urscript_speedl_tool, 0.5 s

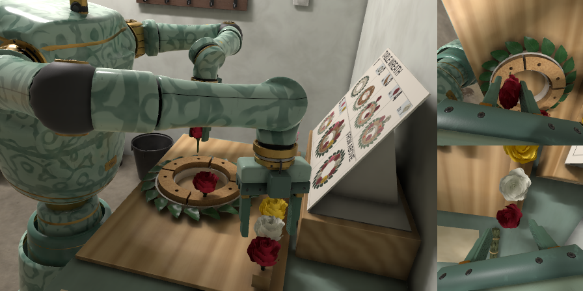R 102 387 490, 1 99 -12, 99 0 13, 70. L -34 400 890, -7 99 -10, 79 0 -61, 33. Base. Camera 523, 2 44 90, 100 -5 0

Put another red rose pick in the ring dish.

speedl(in_tool([0.012, 0.002, 0.095, -0.02, 0.00, 0.00]), a=5) # right
rq_move(92) # right
speedl(in_tool([0.009, 0.004, 0.051, 0.01, -0.01, 0.00]), a=5) # left
rq_move(184) # left
set_base([0.000, 0.000, 0.000])
